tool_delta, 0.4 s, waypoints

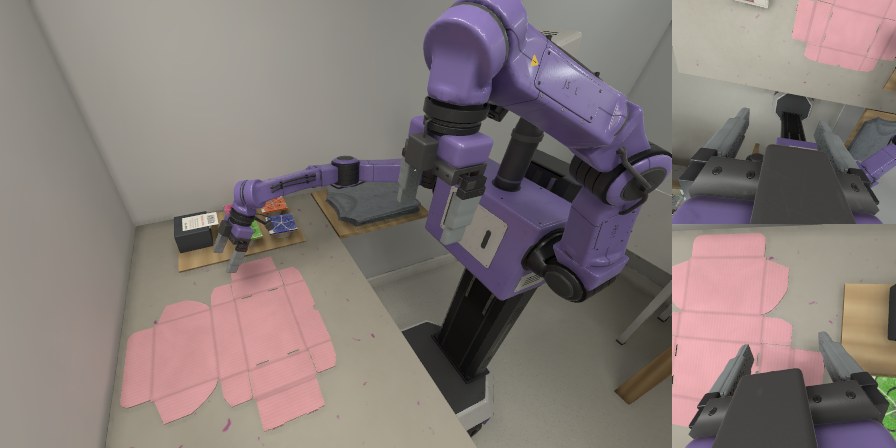R -303 632 646, -40 85 -34, -60 3 80, 94. L 137 247 354, 0 100 0, -39 0 92, 94. Base. Camera 1562, 2 61 79, 100 -3 0

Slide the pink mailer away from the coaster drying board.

R505515502497506499500 L585536619508497511500 B500500500
